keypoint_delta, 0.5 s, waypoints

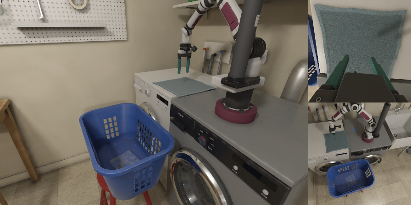R 193 269 1049, 0 100 0, 89 0 46, 56. Camera 1219, 0 43 90, 100 0 0

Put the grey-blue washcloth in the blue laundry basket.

R500583500500500501500500501
